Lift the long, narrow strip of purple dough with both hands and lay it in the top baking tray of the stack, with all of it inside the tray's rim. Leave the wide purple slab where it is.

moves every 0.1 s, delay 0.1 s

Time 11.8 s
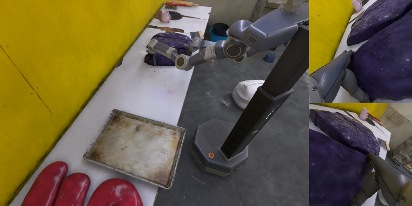C548 R567712565486599504508497600096t515464606i521631606m504631607r488632604l469624585e645667504 L497713559500600501515501401096t515537606i521370607m504369608r487369604l469375584e546657472

R502509500i500498502r500498501 L502506500
Ri500497502
Ri500496503m500498502r499498502
Rr499498502
Rt500505505i500492506m500494505r499494506l502495505 Lt501495505i500506505m500505505r500505505l502505506
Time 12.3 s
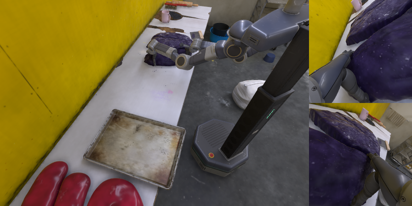C548 R567713565486599505508496600096t515463606i521631606m504632607r488632604l469624585e644667504 L498714559500600501515501401096t514537606i521370607m504369608r487369604l469375584e546656472

R502505500i500493506m500494505
Rm500494505l502495506 L501502500m500506505r500506505l502505505
R502505499t500504504i499500500m500494505r500494505l500495505 Lt501500499i500506504m500506504r500506505l501505505
R502504499t500500499i500500499m500493505r500494504l500495505 L502502499i500506505m500506504r500506504l501504504
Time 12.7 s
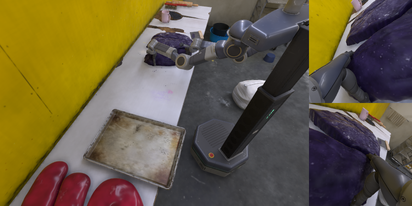C548 R567713565486599505508496600096t515465608i521629608m504629611r487626609l472617593e644666504 L497714559500600501515501401096t515535608i521373610m504375614r487375610l471381591e546656473

Rm500493505r500494504 L502501499m500506504r500506504l500503503
Rm500492505r500493504l500495504 L502501499i500506505m500505504r500506504l500505504
R502503498m500492505r500494504l500496503 L502501498i500508505m500505503r500505503l500505504
R502502498t500501501m500491505r500494504l500496503 L502500498t500500501i500509506m500506504r500505503l500505504
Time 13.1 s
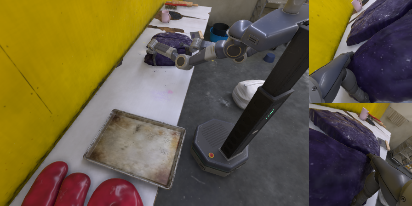C548 R567713566486599505508496600096t515464606i521629607m504627613r487621613l472610598e645667504 L497713560500600502515502401096t515537606i521376613m504381618r487383615l472387596e546657472

Rt500503502i500499501m500496501r500500499l500508494 Li500503502m500506504r500505503l500505504
R502502498t500512508i499493504m500492502r501500499 L502500498m500506503r500504503l500505504
Rt500522513i499488507m500489503 Lm500508503r500504503l500505503
R501501498t501526514i499486507m500487504 L502500497m500508504r500505503l500506504
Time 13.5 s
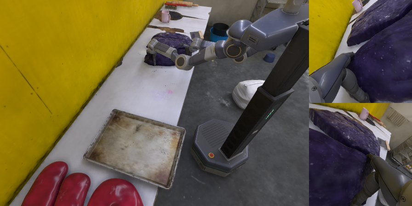C548 R567712566486599504508497600096t515468609i521627609m504625614r487621613l472615594e645667504 L497712560500600502515502401096t514537607i521377614m504385621r488388619l472393601e546657472

Rt501524512i500487507m500488505r500499501l500501499 Lm500505502r500506502
Rt501522509i500488506m500489504r500498502 Lt501492505i500509505m501505501r500501500l500497498
R502503498t501520507i500488505m500489504l500499501 L502501498t501483511i500516507m501509501
R502503498t501521507i500488506m500488505r500497502l500498501 Lt501473515i500521508m501513502
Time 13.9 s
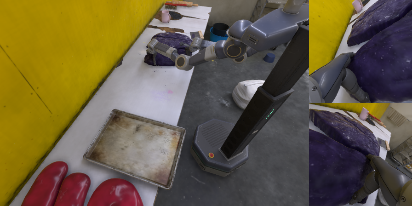C548 R567712565486599504508497600096t515483619i520620613m503620616r488619614l472615594e645667504 L497712560499600502515502401096t515534609i520380616m504388623r487391620l472396602e546657472

Rt501520506i500487506m501488505r500496502l500498502 L502501498t501471512i500521507m500513502r500502501l500499500
R501503499t501520505i500487507m501488505r500496502l500498502 L502501498t501469509i500523508m500515503r500507502l500503502
Rt502521504i500486507m501487505r500496502l500497502 Lt502470508i500521507m500513502
Rt502521503i500486506m500487504r500496503l500496503 Lt502468506i500522507m501515501r500508501l500506503
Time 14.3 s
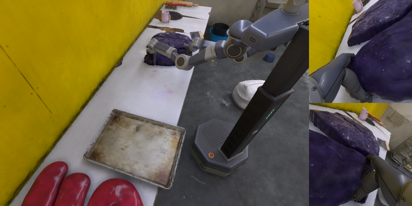C548 R567711565486599504508497600096t514490622i520617615m504616619r488615616l472612596e645667504 L497711560500600502515502401096t514519619i520392622m503397625r487395622l472397603e546657472

R501504498t502521503i500485506m500486504r500496503l500497502 Lt502468505i500522506m501514500r500507500l500505503
Rt502520502i500485506r500496503l500497502 L503503498t501469504i500522506m501513500r500507500l500505502
Rm500487504 Lt501469503i501523505m500514499r500507500l500504502
R500504498t501519502i501485506m500487504r500496502l500498502 L503504498t501468503i501524503r500507500l500504502
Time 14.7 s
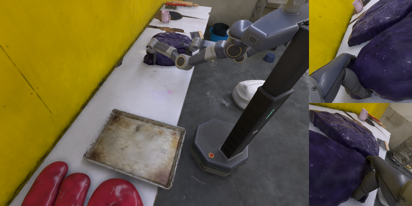C548 R567711566486599505508496600096t515497623i520614618m504612621r488613619l472608600e645667504 L497711560500600502515502401094t515510622i519397625m504405626r487402622l472403606e546656472

Rt501519502i501484506m500486504r500496502l500498502 Lm501512499l501504502
R500503497t501520501r500495502l500497502 L503504498t501468502i501521501r500505500
Rt501521501i500484505m500486503r500495502 Lt501467502i501519501m501510499r500505500l501504501
Ri500484505m500486503r500495501l500498501 L503503498t501461503i501525499m500516498r500509500l501507502
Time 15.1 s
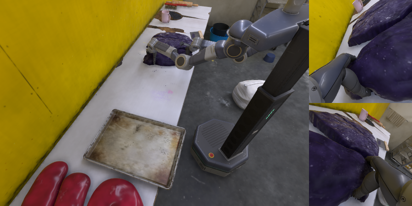C548 R567711566486599505508496600095t514500624i520611620m504610623r487610621l472605602e645667504 L497711560500600502515502401085t515507623i520405626m504410625r487406622l472406607e546656472

Rt502519501i500484505 Lt502461503i501525499m500516498r500512500l501510502
R500504497t502519501i501484505m501487503l500499501 Lt502461502m500515498
Rt502527502i501475508m501479501r500491501l500495503 Lr500508500l501507501
R500504497t502529502r501489501l500493504 Lt501462500i501520499l501504501
